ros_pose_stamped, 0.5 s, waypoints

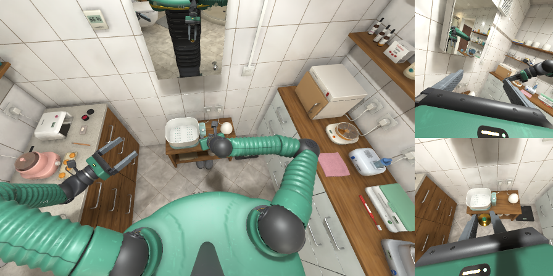R 498 -72 1144, 63 13 -77, 20 -98 0, 34. L 452 287 1242, 64 -76 -7, -75 -64 13, 110. Base. Camera 99 -12 1858, 48 -8 -87, -16 -99 0
right_pose: {position: {x: 0.4977, y: -0.0718, z: 1.1437}, orientation: {x: -0.935, y: -0.094, z: -0.340, w: 0.036}}
right_gripper: {position: 0.0342}
left_pose: {position: {x: 0.4520, y: 0.2866, z: 1.2417}, orientation: {x: 0.683, y: -0.264, z: 0.597, w: 0.329}}
left_gripper: {position: 0.1100}
base: {forward: 0.0000, left: 0.0000, turn_left: 0.000}

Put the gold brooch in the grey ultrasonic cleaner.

right_pose: {position: {x: 0.4975, y: -0.0711, z: 1.1438}, orientation: {x: -0.935, y: -0.094, z: -0.340, w: 0.034}}
right_gripper: {position: 0.0265}
left_pose: {position: {x: 0.4516, y: 0.2872, z: 1.2417}, orientation: {x: 0.682, y: -0.264, z: 0.597, w: 0.328}}
base: {forward: -0.0110, left: -0.0113, turn_left: -0.076}
